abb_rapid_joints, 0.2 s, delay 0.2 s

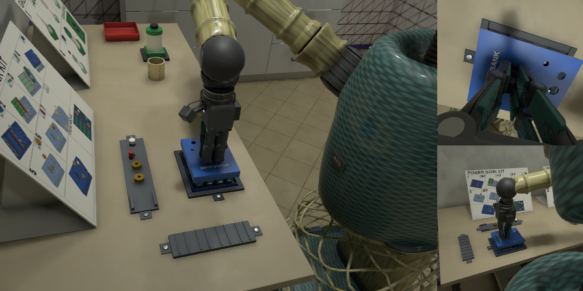R joints 124 38 73 128 -66 -78 -96, 522 -46 72, 1 1 -100, -1 -100 -1, 11. Torso joints 401. Camera 743 566 609, -28 -73 -62, -95 29 9
MoveAbsJ [124.4,37.9,73.2,127.7,-65.5,-78.2,-96.3], vmax, fine, tool0;
g_MoveTo 11.4;
Set_torso [401.0];

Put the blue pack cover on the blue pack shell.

MoveAbsJ [122.7,37.7,72.6,128.5,-67.8,-77.2,-95.4], vmax, fine, tool0;
g_MoveTo 0.0;
